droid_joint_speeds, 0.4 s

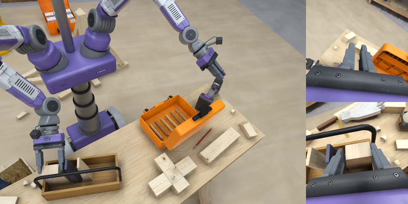R joints 29 40 22 121 33 -53 135, 553 -305 137, 74 -34 -57, -42 -91 0, 61. L joints -3 28 -30 93 48 -5 129, 625 443 303, 76 35 -54, 41 -91 0, 16. Torso joints 361. Camera 967 -234 905, -48 43 -77, 58 81 9

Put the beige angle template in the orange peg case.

[-0.18, -0.41, -0.04, -0.11, 0.88, 0.52, -0.64, 0.45, 0.00, 0.00, 0.00, 0.00, 0.00, 0.00, 0.00, 0.83, 0.000]
